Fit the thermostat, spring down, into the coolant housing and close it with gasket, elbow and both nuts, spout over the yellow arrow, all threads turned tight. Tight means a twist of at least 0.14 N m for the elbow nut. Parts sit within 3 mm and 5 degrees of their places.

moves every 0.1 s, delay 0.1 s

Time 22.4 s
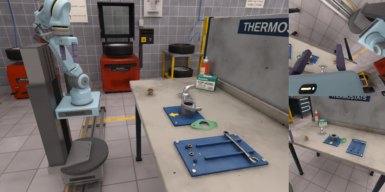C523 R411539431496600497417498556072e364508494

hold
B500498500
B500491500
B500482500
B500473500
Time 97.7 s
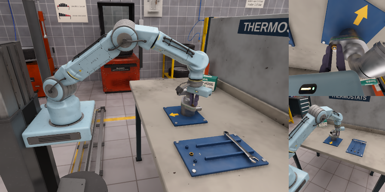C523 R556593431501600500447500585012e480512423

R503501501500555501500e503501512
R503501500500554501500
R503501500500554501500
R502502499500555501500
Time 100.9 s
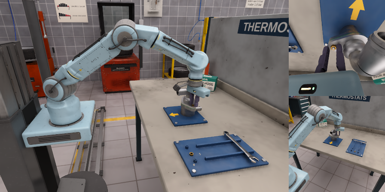C523 R556593431500600500449500586017e480513422

hold
hold
R500500501500500500500
R500500501500507500500
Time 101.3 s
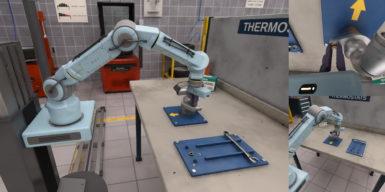C523 R556593431500600500449500586012e481513421

R501500501500527500500
R502500501500545500500
R502500501500553501500
R503500500500555501500
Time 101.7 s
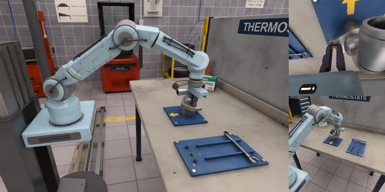C523 R557593431501600500484500599012e481513424

R502500500500555501500
R502501499500556500500
R502501499500555500500
R501501499500553501500
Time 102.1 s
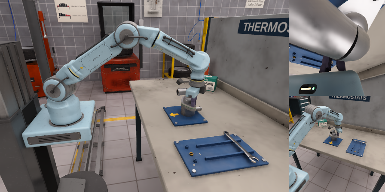C523 R558593431501600500570500571012e482513432

R501501499501539501500
R500501500501520500500
R500501500500508500500
hold
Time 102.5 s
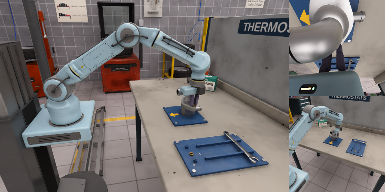C523 R559593430501600500595500532012e482513435

hold
R500501500501501500511
hold
hold
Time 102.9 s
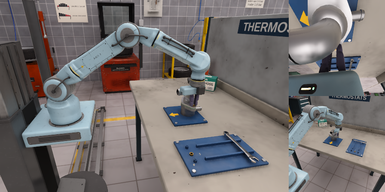C523 R559593430500600500595500530015e482513435

R499500500
hold
hold
R501495500
R502488501
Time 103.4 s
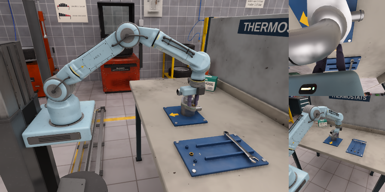C523 R559593430500600500595500530024e482513435

R502478501
R501473499500499500500e495493497
R497480491500498500500e495493492
R495491480500497500500e495493488
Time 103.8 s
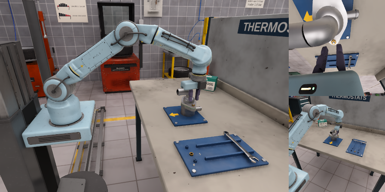C523 R559585431500600500595500530024e481512435

R491503469500495500500e495494483
R489511461500494500500e495497478
R488514456500494500500e496499475
R488514454500493500500
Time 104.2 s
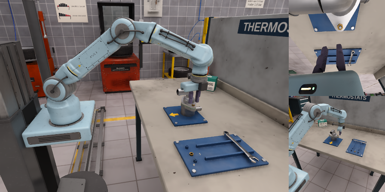C523 R555586415500600500593500538024e478509425

R487515453500493500500
R487516453499493500500
R487515453499493500500
R487515454500493500500
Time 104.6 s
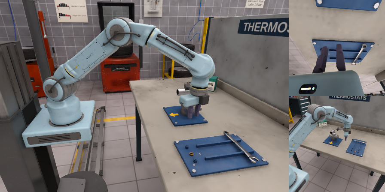C523 R550592397500600500589500546024e477510416

R487515454500494500500
R487515454500494500500
R489515460500494500500
R491517466500495500500
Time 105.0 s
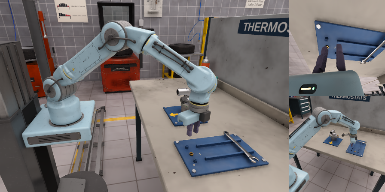C523 R544599375500600500583500556024e475514402

R494514480500497500500
R497510491
R499506497
hold
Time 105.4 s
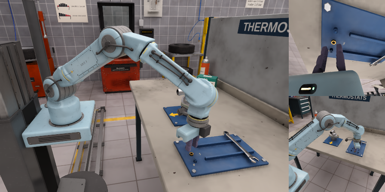C523 R542604367500600500581500559024e476517398

R500501500
hold
R500500500500499500500
R500500500
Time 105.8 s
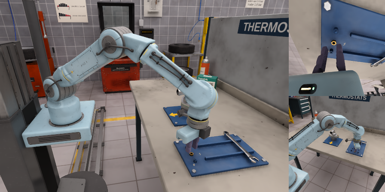C523 R542605367500600500580500560024e476517398

hold
hold
R500503499
R499507499
R499511499
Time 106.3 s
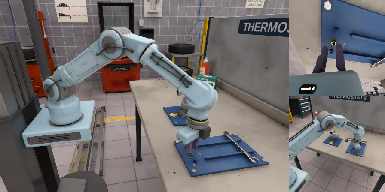C523 R542606367500600500580500560024e476518397

R499512499
R499510499
R499505499
R499502500
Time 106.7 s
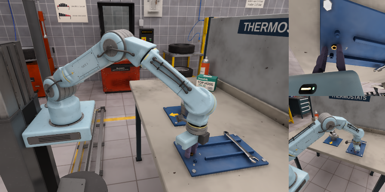C523 R541610366500600500580500560024e477520397

R500501500
hold
hold
R500500500499500500476
hold
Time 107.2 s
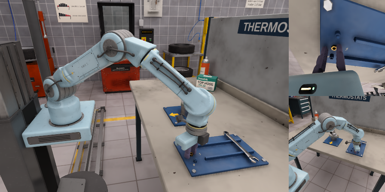C523 R541611366500600500580500560024e477520397

hold
hold
hold
hold
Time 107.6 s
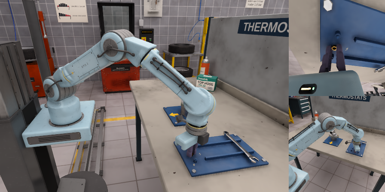C523 R541611366500600499580501560012e477520397

hold
hold
R500494500
R500487501
R501481506
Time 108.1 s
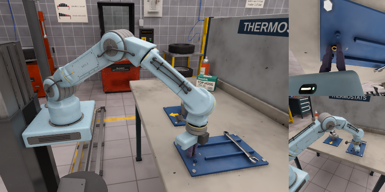C523 R541609366500600499580500560012e476518397

R502479513501501500500
R504478527500503500500
R505478539500505500500e496482522
R507478546500506500500
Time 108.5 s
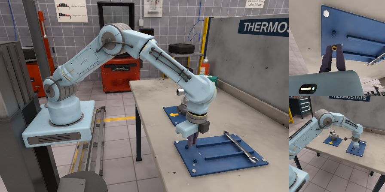C523 R542600375500600500582500557012e474511404

R506478545500506500500
R507478547500506500500
R507478547500505501500
R507478546501505501500
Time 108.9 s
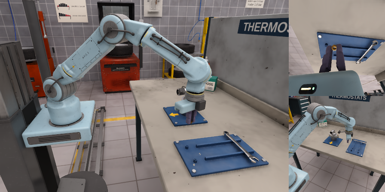C523 R545590396500600499587500549012e473505417

R506478547501506500500
R506478547500506500500
R507478546500505500500
R507478545500505500500
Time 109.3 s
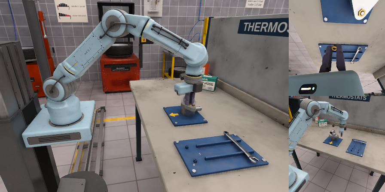C523 R548580416500600500591500542012e472501429

R506478545500506500500
R507479547500506500500
R507482547500505500500
R507489546500505500500
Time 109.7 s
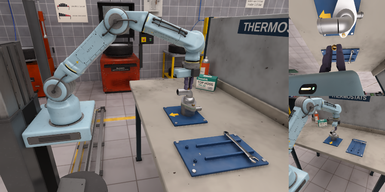C523 R551570437500600500594500534012e472501439

R506499543500505500500
R505516534500504500500
R504529524501503500500e509511508
R502535512501502500500
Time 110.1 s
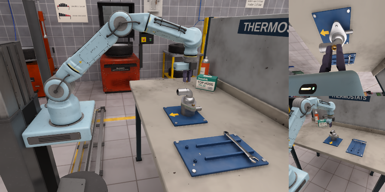C523 R553573454500600499596500527012e475505447

R501533504
R500525502
R500516500
R499508499
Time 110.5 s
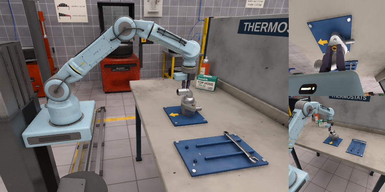C523 R554586456500600500597500526012e477508447

R500504500
hold
hold
hold
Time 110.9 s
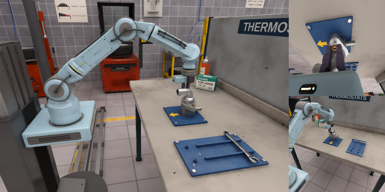C523 R554587456500600500597500526012e478508447

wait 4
R500504499
R500508499
R500510499
R500508500
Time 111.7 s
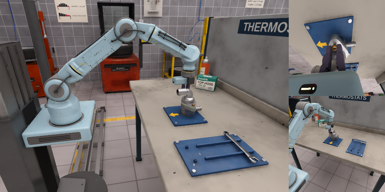C523 R554590455500600500597500526012e478509447

R500506500
R500505500
R500503500
R500502500500504500500
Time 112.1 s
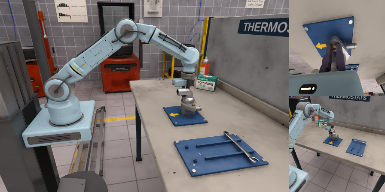C523 R554592456500600500597500526012e479510447

R500502499500523500500
R500502498500544501500
R500502497500554501500
R499503497500556501500
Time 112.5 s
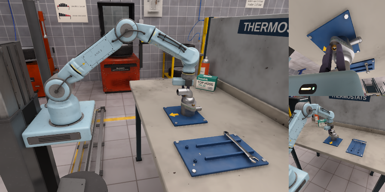C523 R554592455500600500598500481012e478510450

R498503498500555501500
R498503498500555501500e498502514
R498503499500556501500
R497503499500554501500
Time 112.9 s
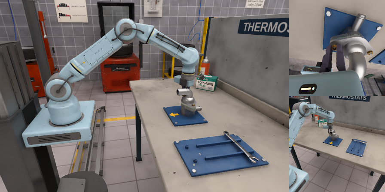C523 R553592454500600500544500410012e477511458

R498503500499548501500
R498503500499537500500
R499503500500523500500
R499503500500513500500
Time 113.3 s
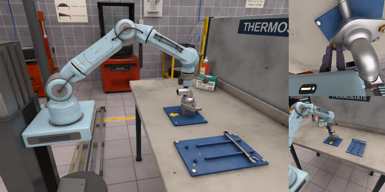C523 R552592453500600500489500401012e477512464

hold
hold
R500503500500501500510
R500503500500500500508
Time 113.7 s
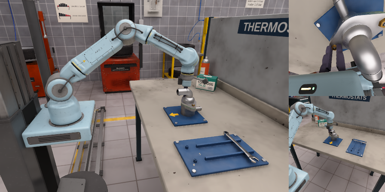C523 R552592454500600500484500401012e476512464

hold
hold
hold
hold
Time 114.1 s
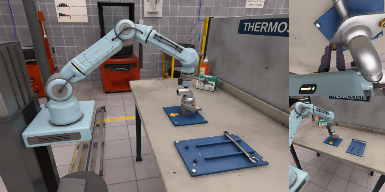C523 R552592453500600500485500401020e477512464

R500499500500496500500
R502498499500476500500
R503497498500454500500
R504498499500443500500e503496478
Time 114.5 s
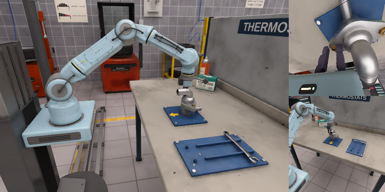C523 R553592453500600500520500402020e477512461

R505499501500441499500
R504499502500441499500
R503499504500441500500
R502500504500442500500
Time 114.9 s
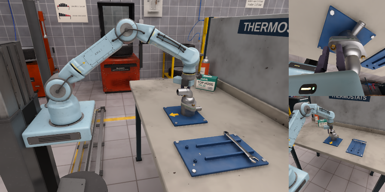C523 R554592454500600500583500445020e478511454

R501501504500444500500
R500500504500451500500
R500500503500463500500
R498500501500476500500
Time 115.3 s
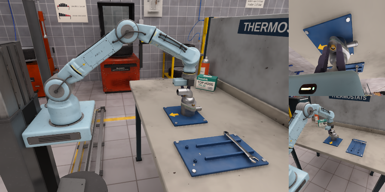C523 R555592456500600500597500526020e479510448

R497500500500488500480
R498500500
hold
hold
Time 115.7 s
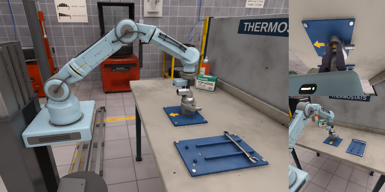C523 R554592456500600500593500536013e479510447

hold
hold
R500500500500504500500
R500500499500523500500
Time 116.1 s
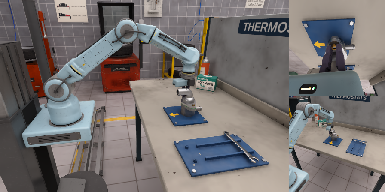C523 R554592456500600500594500533012e479510447

R500500498500544500500e499500508
R500501497500555500500
R499501497500558500500
R499501498500558501500
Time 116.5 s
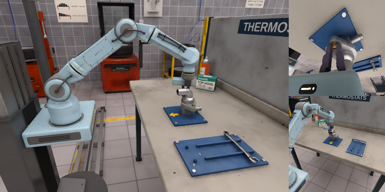C523 R554592454500600500592500460012e478510453

R498501498500559501500
R498501499500558500500
R498501499500558500500
R498501500500549500500
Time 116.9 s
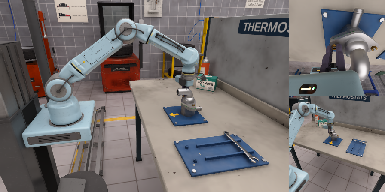C523 R553592454500600500526500403012e477511460

R498501500500538500500
R499501500500524500500
R500501500500513500510
R500501500500506500508
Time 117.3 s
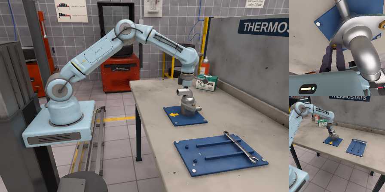C523 R552592454500600500486500401012e476512464

hold
hold
R500500501500497500500
R502500499500477500500e501497489
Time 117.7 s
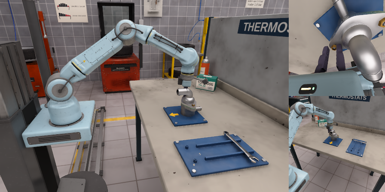C523 R552592453500600500485500401020e476512465

R503500498500454500500
R505500498500443500500
R505500501500441499500
R504499502501441499500
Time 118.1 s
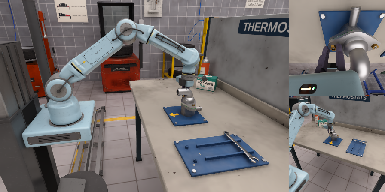C523 R554592453500600500559500420020e478511457

R503499503500443500500
R502500504500442500500
R501500505500443500500
R500499503500451500500
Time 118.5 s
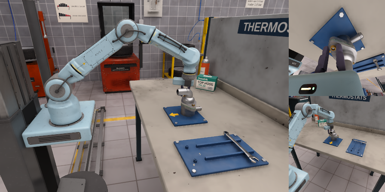C523 R555592455500600500600500494020e479511450

R500500503500461500500e502500487
R499501502500474500500
R497500500500487500480
R497500500500495500500
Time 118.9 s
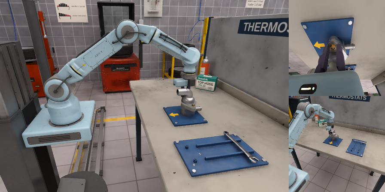C523 R554592456500600500594500535017e479510446

hold
hold
R500500500500503500500
R500500499500522500500
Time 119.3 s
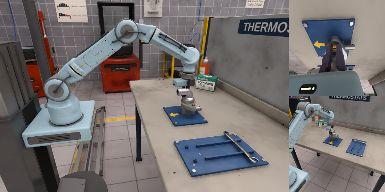C523 R554592456500600500594500535012e479510446

R500501498500543500500
R500501497500554500500
R499501497500558501500
R499501498500558501500
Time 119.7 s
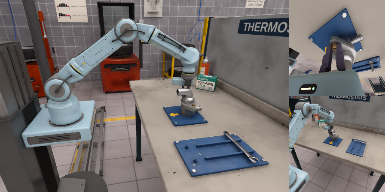C523 R554592454500600500592500462012e478510452

R498501498500559500500
R498501499500558500500
R497501499500558501500
R498501500500550500500e498502513
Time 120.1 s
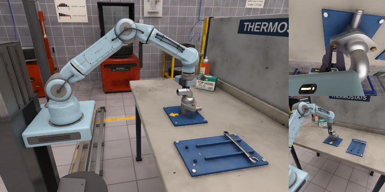C523 R553592454500600500529500404012e477511460

R498501500500541500500
R499501500500527500500
R500501500500513500500
R500501500500505500500
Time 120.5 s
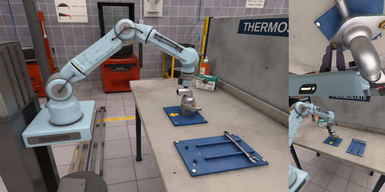C523 R552592454500600500486500401012e476512464

hold
hold
R500501500500500500510
R500501500500500500508
hold
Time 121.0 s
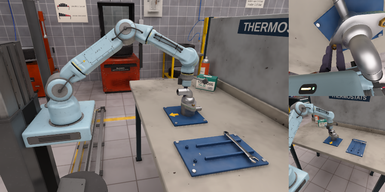C523 R552592453500600500484500401016e476512464

hold
R501500500500491500500
R503500499500468500500
R504500498500450500500
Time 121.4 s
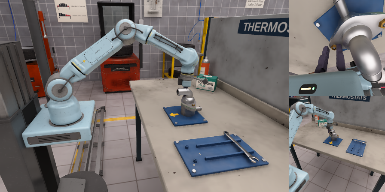C523 R552592453500600500490500401020e477512463

R505500499500442500500
R504499501500441499500
R503500503500441499500
R503499504500443500500
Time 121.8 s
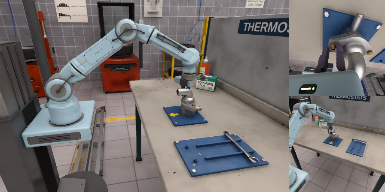C523 R554592453500600500574499432020e478511454

R503500505500441500500
R501500504500446500500
R499500503500455500500e502499485
R499500503500466500500
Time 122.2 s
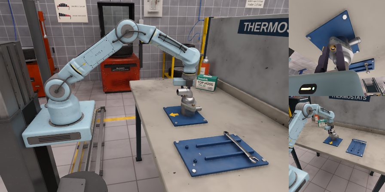C523 R555592455500600500600500509020e479510448

R498500501500480500500
R497500500500491500480
hold
hold
